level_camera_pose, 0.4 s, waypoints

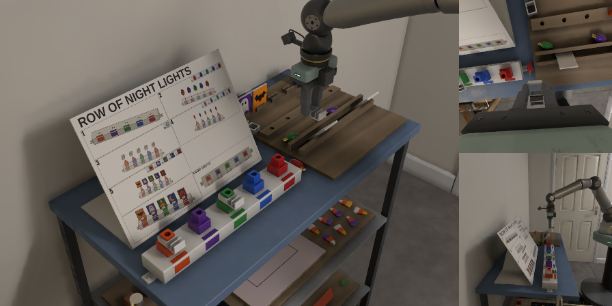R 187 669 1055, 1 100 0, 72 0 69, 28. Base. Camera 1703, 0 61 80, 100 0 0
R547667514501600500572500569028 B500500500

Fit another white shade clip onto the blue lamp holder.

R520676488500600499570501572022
